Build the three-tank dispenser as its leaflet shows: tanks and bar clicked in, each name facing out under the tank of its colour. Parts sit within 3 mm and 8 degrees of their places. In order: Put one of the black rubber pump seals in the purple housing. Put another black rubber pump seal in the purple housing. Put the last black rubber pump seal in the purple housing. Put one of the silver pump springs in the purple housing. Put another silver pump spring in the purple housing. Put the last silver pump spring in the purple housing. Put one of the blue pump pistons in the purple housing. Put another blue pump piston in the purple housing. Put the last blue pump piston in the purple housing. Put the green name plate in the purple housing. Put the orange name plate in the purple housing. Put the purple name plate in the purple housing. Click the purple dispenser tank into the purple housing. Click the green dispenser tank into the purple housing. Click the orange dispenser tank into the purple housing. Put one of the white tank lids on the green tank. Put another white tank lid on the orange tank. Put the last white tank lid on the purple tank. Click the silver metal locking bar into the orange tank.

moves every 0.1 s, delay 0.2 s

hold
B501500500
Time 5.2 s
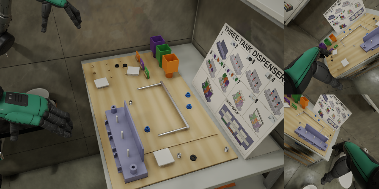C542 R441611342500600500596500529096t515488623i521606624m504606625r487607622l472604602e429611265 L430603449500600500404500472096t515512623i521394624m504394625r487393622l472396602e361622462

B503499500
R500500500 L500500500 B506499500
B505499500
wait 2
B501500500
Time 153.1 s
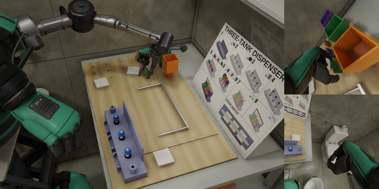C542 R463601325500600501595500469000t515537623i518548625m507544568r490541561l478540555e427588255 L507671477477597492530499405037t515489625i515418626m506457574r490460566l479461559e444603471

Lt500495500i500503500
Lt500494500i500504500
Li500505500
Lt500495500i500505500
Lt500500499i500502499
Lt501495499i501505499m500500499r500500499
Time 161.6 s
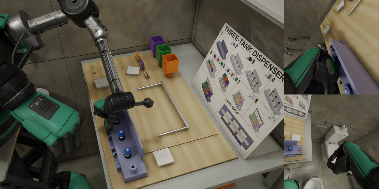C542 R463601325500600501595500469000t515537623i517549625m507544568r490541561l478540555e427588255 L468670398476597492533501406032t515485624i515420625m506455562r490457556l478458550e452582439

Lm500502507r500501503l500501503
Lm500502508r500502507l501502506
L499498500m500501507r500500505l501501503
L499493500m500500505r500501503
L500486501r500500502l500500502
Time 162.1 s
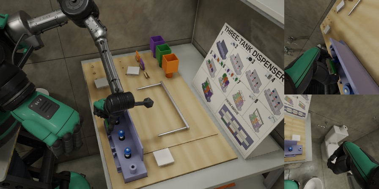C542 R463601325500600501595500469000t515537623i517549625m507544568r490541561l478540555e427588255 L468670398476597492533501406036t515489624i515418625m506457569r490459559l478459554e452582439

L501475503r500500502
L502467509m500500501r500500502
L506467524r500500502l500500502
L509474539e483477525
L512485550r500500502e482478524
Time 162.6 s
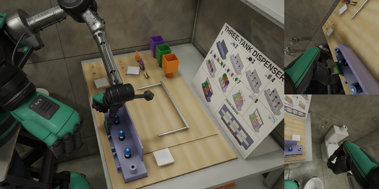C542 R463601325500600501595500469000t515537623i517549625m507544568r490541561l478540555e427588255 L469661399477597492533500406036t515489624i515418625m506457574r490459564l478460557e450577442

L513493554e483486527
L514498555l501501501e486496530
L514498555501501500500e487503532
L514498554e487506532
L513499554e487507529
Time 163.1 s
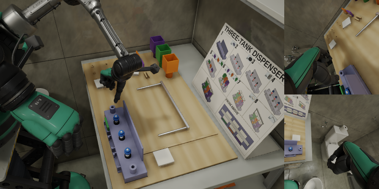C542 R463601325500600501595500469000t515537623i517549625m507544568r490541561l478540555e427588255 L474654422476597491533500406036t515489624i515418625m506457574r490459566l478460559e442570456

L513499555e486504525
L513499555
L514498555
L513498555
L513498555
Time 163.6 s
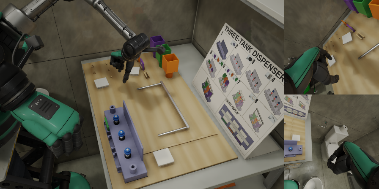C542 R463601325500600501595500469000t515537623i517549625m507544568r490541561l478540555e427588255 L481653449476597491532499405036t515489624i515418625m506457574r490459566l479461560e435572470

L513498554501501500500e492515518
L514499554e493519518
L514499555
L513498555e495516512
L513499554e500516508
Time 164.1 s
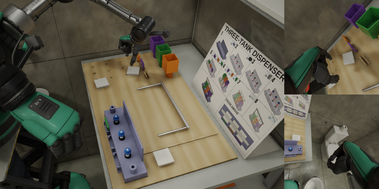C542 R463601325500600501595500469000t515537623i517549625m507544568r490541561l478540555e427588255 L488653476476597492531499405036t515489624i515418625m506457574r490459566l479461560e430578480

L513502553e501520507
L513506550
L509517540
L508525528e508521499
L504528515e506522501
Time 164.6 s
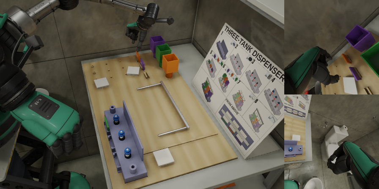C542 R463601325500600501595500469000t515537623i517549625m507544568r490541561l478540555e427588255 L494653503476597492531499405036t515489624i515418625m506457574r490459566l479461560e430587483

L502524506e504515500
L501515501
hold
L500500499500500500500
hold
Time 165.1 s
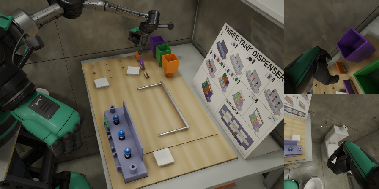C542 R463601325500600501595500469000t515537623i517549625m507544568r490541561l478540555e427588255 L496664511476597492531500405036t515489624i515418625m506457574r490459566l479461560e433594483

hold
Ri500501500 L500503500
L500507500499501499500
L499510500
L499511500
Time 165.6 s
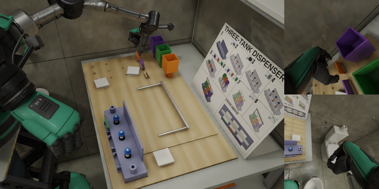C542 R463601325500600501595500469000t515537623i518549625m507544568r490541561l478540555e427588255 L496665511476597492531500405036t515489624i515418625m506457574r490459566l479461560e433595483

L500511500
L500510500
L500507500
L500504500
L500501500
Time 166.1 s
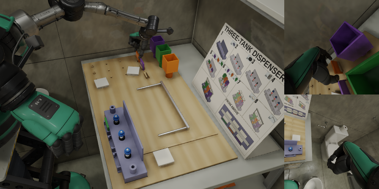C542 R463601325500600501595500469000t515537623i518549625m507544568r490541561l478540555e427588255 L496670511477597492530499405036t515489624i515418625m506457574r490459566l479461560e433597483

hold
Ri500502500
Lt500497500i500503500
Lt500495500i500505500
Li500505500
Lt500496500i500505500
Lt500501500i500502500
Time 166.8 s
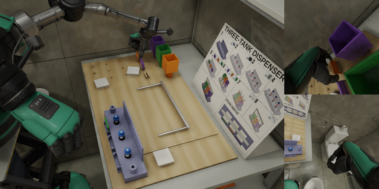C542 R463601325500600501595500469000t515537623i518549625m507544568r490541561l478540555e427588255 L496671511477597492530499405033t515487624i515420626m506457574r490459566l479461560e433598483

Lt500497500i500504500r500500499
Lt501492499i501508499m500500497r500500497l500500498
Lt501488499i501510499
L500498500t501489499m500500497r500500497l501500497
Rt500502499 L500491500t501488499i501512498m500500497r500500497l501499497
L500481499m500500497r500500497
L499468495m500500497r500500497l500500498
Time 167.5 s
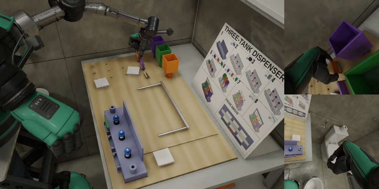C542 R463601325500600501595500469000t515537623i518549625m507544568r490541561l478540555e427588255 L496671511477597492530499405029t515484624i515423626m506457571r490459563l479461558e433597483

L497461488m500500497r500500497l500500498
L495462473
L493470458m500500497r500499497l500499498
L492480447
L491487442e500489496
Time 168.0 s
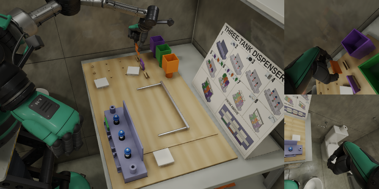C542 R463601325500600501595500469000t515537623i518549625m507544568r490541561l478540555e427588255 L495657506477597492530499405029t515484624i515424625m506457567r490460559l479460554e430591485

L490491441m500499498r499499498l500499498e503490494
L490491441e506492492
Rt500503499 L490492441e509492489
L491491440e511486484
L490491440499499500500e512481480
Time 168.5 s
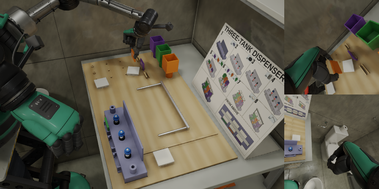C542 R463601325500600501595500469000t515537623i518549625m507544568r490541561l478540555e427588255 L490649479477597492530499405029t515484624i515424625m506456563r490458556l478459551e430586484

L490492440e514479475
L490491440e514480473
L490492441e514478468
L490492441e513477464
L490492440e512478461
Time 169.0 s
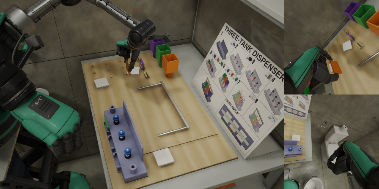C542 R463601325500600501595500469000t515537622i518549625m507544568r490541561l478540555e427588255 L486645450478597492530499405029t515484624i515424625m506456563r490458556l478459551e436577473

Rt500503500 L490491440e511480458
L490491440e510484458
L490491441e509489460
Ri499501500 L489493441e510496462
L490496442e510500461
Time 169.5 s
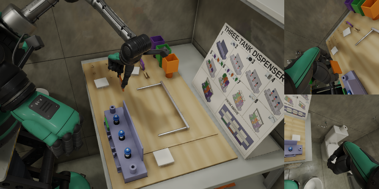C542 R463601325500600501595500469000t515537623i518549625m507544568r490541561l478540555e427588255 L481640421477597492531500405029t515484624i515424625m506456563r490458556l478459551e441567454

Ri500501500 L490500444
L491508449
L492517455
L494527465e514525479
L496533474e516533487
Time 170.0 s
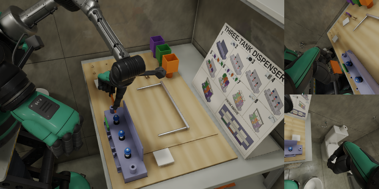C542 R463601325500600501595500469000t515537623i518549625m507544568r490541561l478540555e427588255 L476639393477597492531500405029t515484624i515424625m506456563r490458556l478459551e446567435

L498537484e516538496
Re500500500 L499536491e514538502
L500531497e510533505
L500525499e506525505
L499515500
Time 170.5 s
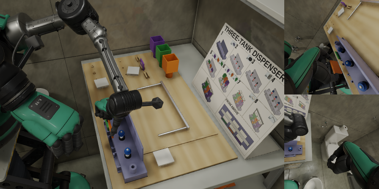C542 R463601325500600501595500469000t515537623i518549625m507544568r490541561l478540555e427588255 L474655381477597492531500405029t515484624i515424625m506456563r490458556l478459551e454583428

hold
hold
hold
hold
Ri500502500 L500500499501499501500t500488498m500499500r500499500
L500500498504499502500
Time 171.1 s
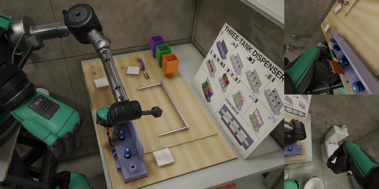C542 R463601325500600501595500469000t515537623i518549625m507544568r490541561l478540555e427588255 L474662380477597492531499405029t515484624i515424625m506456563r490458556l478459551e455590429

L500501497507498503500e500503482
L499501497508498503500
L499501497506498502500
L499502499504499501500
L500503500
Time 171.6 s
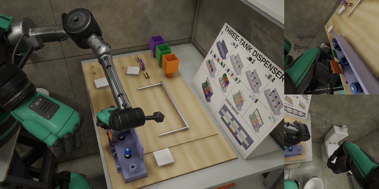C542 R463601325500600501595500469000t515537623i518549625m507544568r490541561l478540555e427588255 L474662380473596500533509406029t515484624i515424625m506455563r490457556l478459551e455591423

L500503500
L501501500
L502500501
hold
hold
